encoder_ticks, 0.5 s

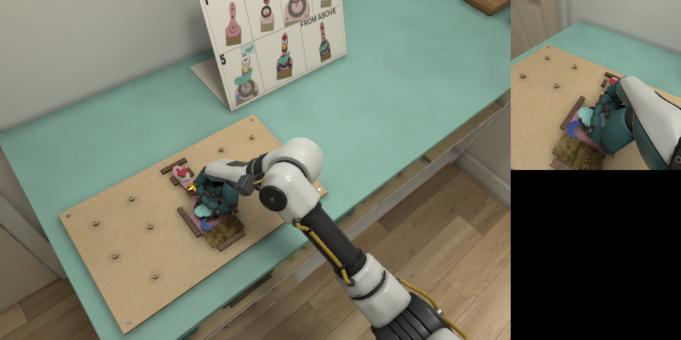R joints 29 28 94 47 -75 18, 585 -308 25, 5 46 -89, 100 -8 1, 0, tips 18 40 105, 19 51 106, 6 44 69, -10 40 61, -21 39 55. Torso joints 272. Base. Camera 343 -71 670, 29 -48 -83, -76 -64 10
2378,2370,3120,2579,1193,2256,0,18,40,105,19,51,106,6,44,69,-10,40,61,-21,39,55,272,0,0,2048

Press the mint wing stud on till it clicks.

2378,2374,3129,2580,1181,2268,0,18,44,104,20,47,105,7,45,63,-11,41,57,-21,40,52,271,0,0,2048
